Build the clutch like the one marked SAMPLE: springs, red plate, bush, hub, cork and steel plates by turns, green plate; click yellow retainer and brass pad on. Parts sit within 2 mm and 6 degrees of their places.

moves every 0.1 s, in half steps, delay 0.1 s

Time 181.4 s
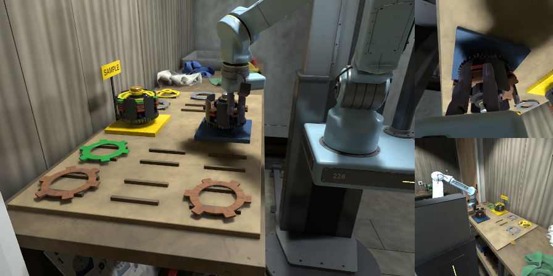C523 R515562430497600507407500464018e577475385

hold
hold
hold
hold
R500482500
R500462500
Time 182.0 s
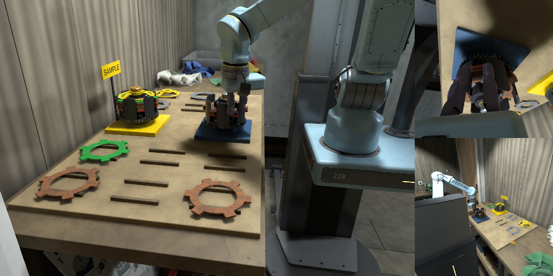C523 R515561430497600507407500464023e577475385

R500456500498500500500e518488509
R498460501496502499500e514488512
R494454507492504498500
R487448517488508499500
R474464539484510498500
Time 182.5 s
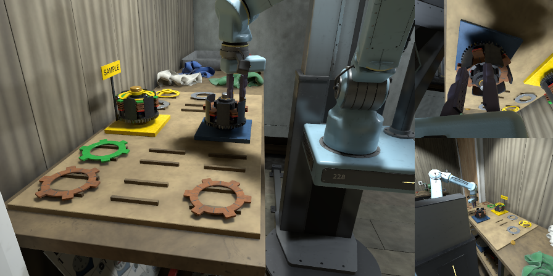C523 R515549431498600503406499466023e581471389

R462486554482512498500
R455508565482512499500e419500550
R454520569482512499500e409510549
R454526569480512499500e407514557
R453526571480512499500e411518568
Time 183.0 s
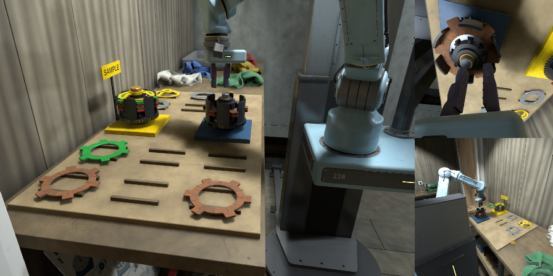C523 R504549447499599486403496477023e565468404

R451528572480514499500e412524573
R448528576480514499500
R447528579478514498500
R444530583476514498500
R441530586476516498500
